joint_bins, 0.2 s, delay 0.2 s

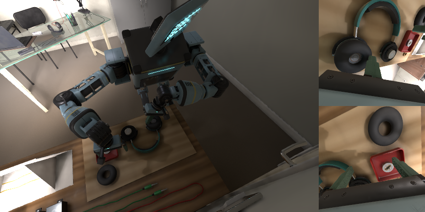R joints 122 62 -78 98 -90 100 -140, 527 -381 75, -1 0 -100, -8 -100 1, 110. L joints 119 3 -81 101 80 -70 100, 414 -172 75, 3 -51 -86, 4 -86 51, 0. Torso joints 279. Base. Camera 865 -224 776, -60 17 -78, 33 94 -5

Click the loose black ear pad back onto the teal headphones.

131 115 121 90 125 122 109 255 129 128 128 128 128 127 128 1 127 128 128 128
